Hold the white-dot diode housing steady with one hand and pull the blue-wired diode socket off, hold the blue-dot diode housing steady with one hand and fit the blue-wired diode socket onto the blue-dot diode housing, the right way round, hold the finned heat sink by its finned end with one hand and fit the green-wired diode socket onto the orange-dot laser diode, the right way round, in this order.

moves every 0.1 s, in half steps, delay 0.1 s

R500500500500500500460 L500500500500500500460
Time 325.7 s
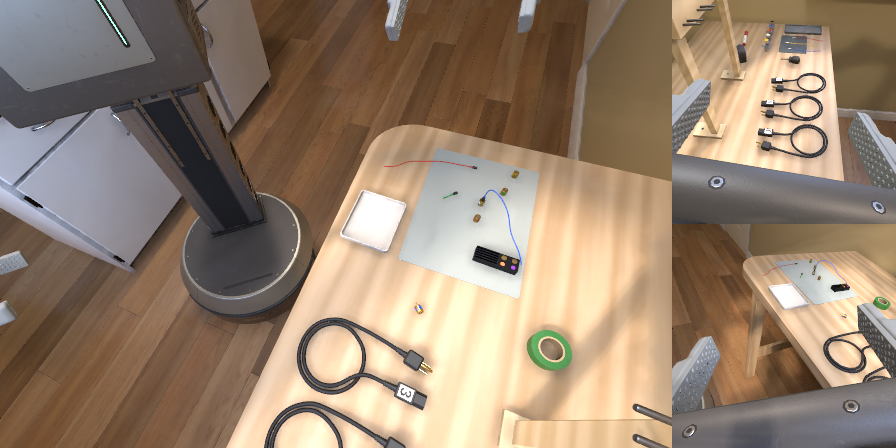C560 R399585285580526554560459431110e286564285 L521548330472532409409521535110e537570436

R503502500502502503460 L504510505501496502460
R508504501508506507460 L510528510505490503460
R516508500516510513460 L518550516511482504460
R521510501521512517460 L526570523515476506460
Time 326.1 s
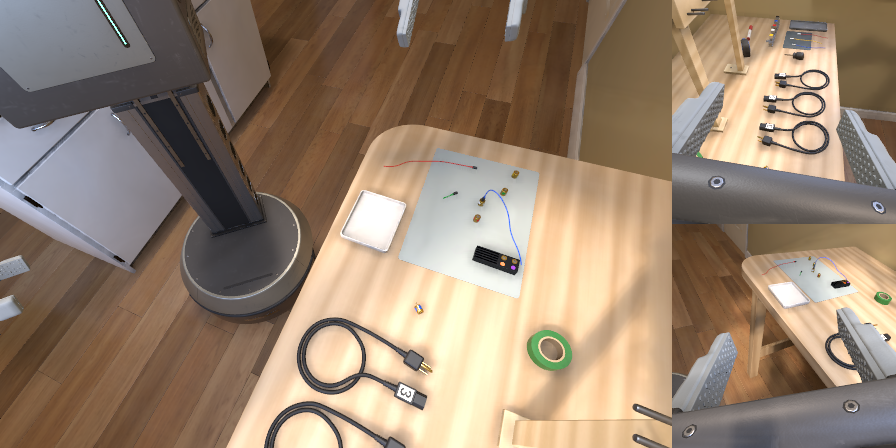C560 R400586285581527553559464428073e286564285 L523552331476534409407519531083e536572436

R524512501525514519460 L531584526516472508460e479534537
R524514501527516522469 L532590528517470509466e474524554
R524516501527518522500 L532592531517470509500e474518551
R527516502527518522500 L533592532519468508500e476512547
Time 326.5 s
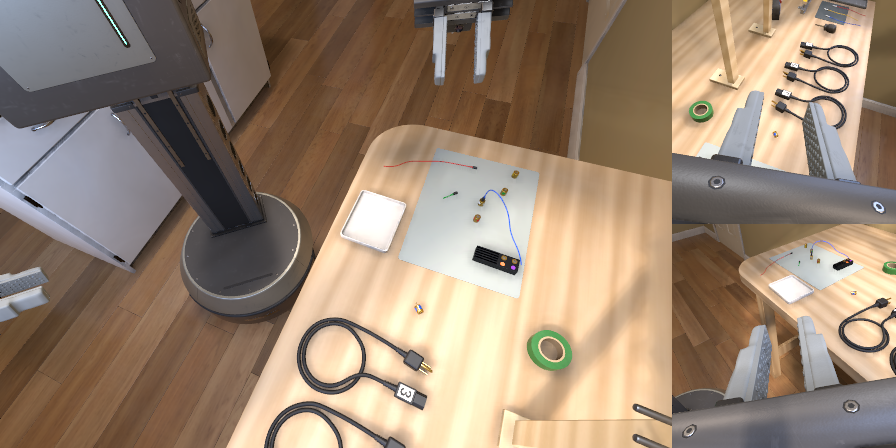C560 R405588285582530549555486417020e289566284 L529569337492543410402511514027e532579443

R527516502527518522500 L533592532519468508500e477514539
R526514500527518522500 L533594532519468508500e478514533
R527516502527516522500 L533594532517468509500e479504537
R527514502527518522500 L532592534517468509500e482498532
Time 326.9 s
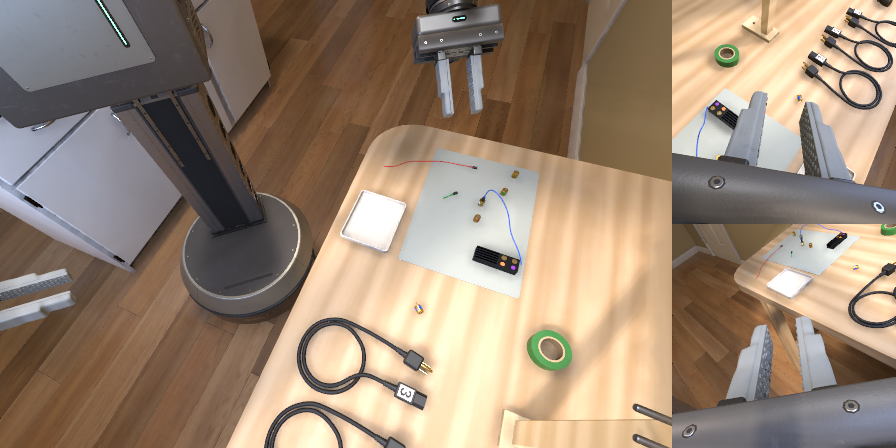C560 R411592286583533545544511411020e293569283 L536588344509555417400504492027e527582451

R526514500526518520500 L530590535519468508500
R524514501526518520500 L530592535519468508500
R526516500528520519500 L532592534517468509500
R526516500528520519500 L532592534517468509500
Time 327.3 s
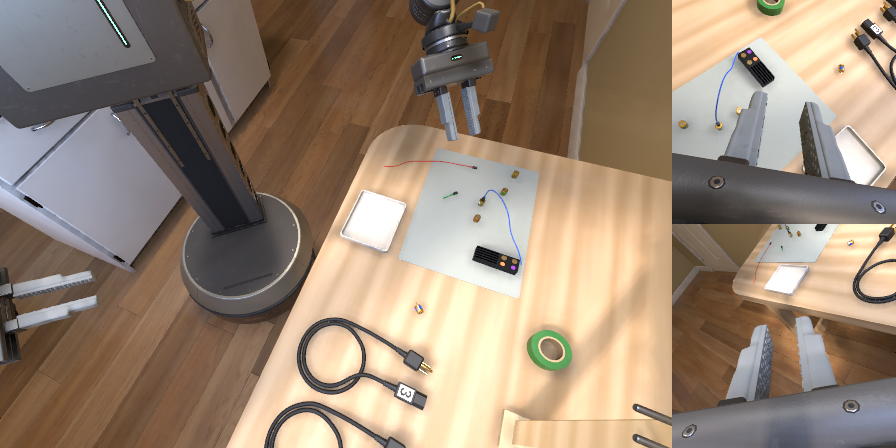C560 R416595286583537541529535411020e298571281 L542608351523566428405500470027e523583456

R524514501528520519500 L530592535519470508500
R524514501526520517500 L530590535519470508500
R527516502526520517500 L531588529516472508500e499514488
R526514500526520517500 L529584518513476507500e502516486
